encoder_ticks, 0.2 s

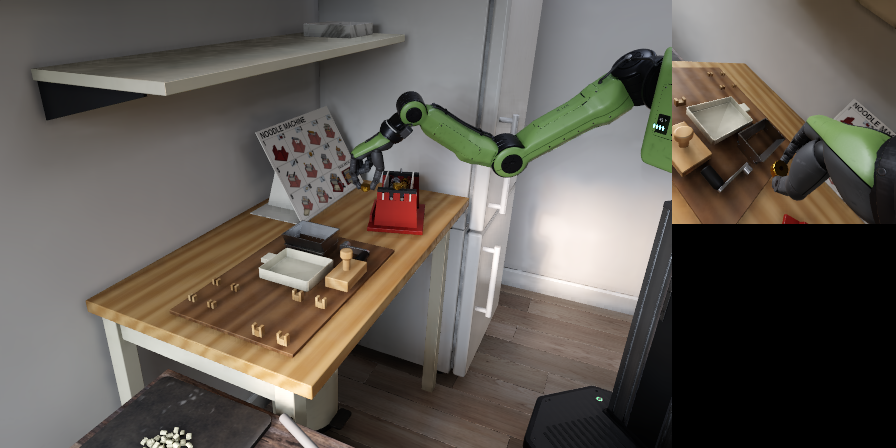R joints 48 16 74 -87 18, 686 -330 1008, 0 0 -100, 89 -45 0, 9, tips 15 29 124, 15 63 125, 6 45 62, -10 43 55. Torso joints 730. Base. Camera 1074 870 1467, -23 -88 -41, -97 25 0
2594,2234,2886,1055,2254,9,15,29,124,15,63,125,6,45,62,-10,43,55,730,0,0,2048

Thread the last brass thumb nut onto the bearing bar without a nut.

2594,2234,2886,1056,2254,0,16,43,120,17,50,121,6,45,62,-10,43,55,730,-2,0,1982
